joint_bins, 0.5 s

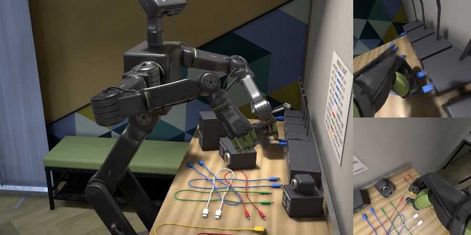R joints 93 96 -82 126 -108 71 -82, 417 -394 290, 29 46 -84, 60 -77 -22, 19, tips 15 30 125, 21 64 125, 4 64 125, -12 65 122, -27 67 109. L joints 77 28 -107 88 -132 96 -14, 531 225 47, 32 1 -95, 0 -100 -1, 2, tips 18 -34 105, 18 -59 107, 6 -44 74, -10 -40 66, -21 -39 59. Torso joints 461. Base. Camera 443 -1562 794, -20 92 -35, 98 21 0

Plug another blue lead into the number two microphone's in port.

128 128 128 128 128 128 128 53 128 128 128 128 128 128 128 128 128 128 128 128 128 128 128 122 124 126 120 125 123 129 13 128 128 128 128 128 128 128 128 128 128 128 128 128 128 128 128 128 128 128
